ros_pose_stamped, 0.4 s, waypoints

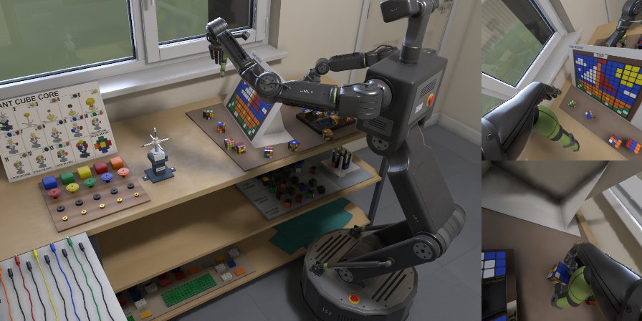R 600 -209 30, -1 0 -100, 83 55 -1, 29, tips 16 16 107, 16 78 108, 6 43 74, -10 40 66, -22 39 59. L 652 254 339, 0 -1 -100, -67 74 -1, 96, tips 15 12 123, 21 -106 124, 4 -106 125, -13 -107 122, -28 -104 102. Base. Camera -529 1457 1086, 54 -61 -58, -73 -68 3
right_pose: {position: {x: 0.5999, y: -0.2095, z: 0.0304}, orientation: {x: -0.473, y: -0.881, z: 0.001, w: 0.004}}
right_gripper: {position: 0.0292}
right_thumb: {thumb_x: 0.0156, thumb_y: 0.0162, thumb_z: 0.1068}
right_index: {index_x: 0.0159, index_y: 0.0778, index_z: 0.1078}
right_middle: {middle_x: 0.0065, middle_y: 0.0430, middle_z: 0.0741}
right_ring: {ring_x: -0.0098, ring_y: 0.0404, ring_z: 0.0657}
right_little: {little_x: -0.0217, little_y: 0.0394, little_z: 0.0592}
left_pose: {position: {x: 0.6517, y: 0.2544, z: 0.3386}, orientation: {x: -0.362, y: 0.932, z: -0.005, w: 0.000}}
left_gripper: {position: 0.0960}
left_thumb: {thumb_x: 0.0151, thumb_y: 0.0120, thumb_z: 0.1231}
left_index: {index_x: 0.0211, index_y: -0.1057, index_z: 0.1242}
left_middle: {middle_x: 0.0040, middle_y: -0.1062, middle_z: 0.1253}
left_ring: {ring_x: -0.0125, ring_y: -0.1069, ring_z: 0.1215}
left_little: {little_x: -0.0281, little_y: -0.1044, little_z: 0.1022}
base: {forward: 0.0000, left: 0.0000, turn_left: 0.000}

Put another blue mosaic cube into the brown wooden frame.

right_pose: {position: {x: 0.5999, y: -0.2095, z: 0.0324}, orientation: {x: -0.473, y: -0.881, z: 0.001, w: 0.004}}
right_gripper: {position: 0.0129}
right_thumb: {thumb_x: 0.0171, thumb_y: 0.0258, thumb_z: 0.1064}
right_index: {index_x: 0.0175, index_y: 0.0680, index_z: 0.1074}
right_middle: {middle_x: 0.0065, middle_y: 0.0430, middle_z: 0.0742}
right_ring: {ring_x: -0.0099, ring_y: 0.0405, ring_z: 0.0657}
right_little: {little_x: -0.0215, little_y: 0.0394, little_z: 0.0592}
left_pose: {position: {x: 0.6517, y: 0.2548, z: 0.3386}, orientation: {x: -0.362, y: 0.932, z: -0.004, w: 0.000}}
base: {forward: 0.0001, left: 0.0000, turn_left: 0.000}
